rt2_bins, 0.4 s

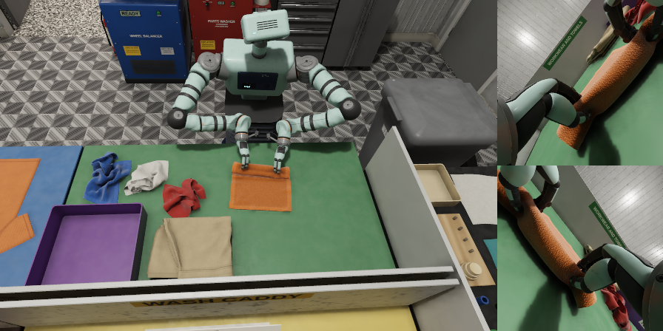R 495 -53 832, 47 -3 -88, 88 10 46, 8, tips 13 31 103, 17 51 105, 3 51 104. L 515 96 831, 47 -2 -88, -86 21 -46, 8, tips 14 -31 103, 18 -51 104, 3 -52 104. Base. Camera 1288 -92 1953, -58 4 -81, 0 100 5

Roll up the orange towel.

0 140 127 134 131 176 128 255 128 128 128 128 128 128 128 128 128 138 128 134 131 178 128 255 128 128 128 128 128 128 128 128 128 128 128 128
